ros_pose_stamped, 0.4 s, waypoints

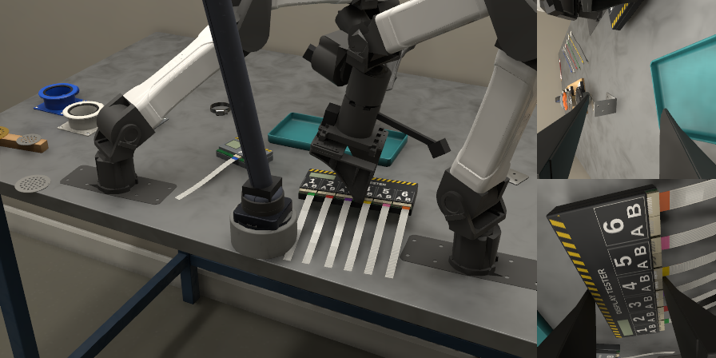R 148 -112 38, -2 23 -97, -99 -10 0, 70. L 344 -73 99, -52 -68 -52, 33 40 -86, 75. Camera -841 -388 647, 79 35 -50, 40 -92 -2
right_pose: {position: {x: 0.1478, y: -0.1117, z: 0.0376}, orientation: {x: -0.737, y: 0.665, z: 0.087, w: 0.079}}
right_gripper: {position: 0.0697}
left_pose: {position: {x: 0.3442, y: -0.0732, z: 0.0993}, orientation: {x: -0.287, y: -0.822, z: 0.466, w: 0.155}}
left_gripper: {position: 0.0749}

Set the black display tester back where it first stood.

right_pose: {position: {x: 0.1376, y: -0.1156, z: 0.0254}, orientation: {x: -0.739, y: 0.664, z: 0.087, w: 0.076}}
right_gripper: {position: 0.0750}
left_pose: {position: {x: 0.3442, y: -0.0731, z: 0.0993}, orientation: {x: -0.286, y: -0.823, z: 0.466, w: 0.156}}
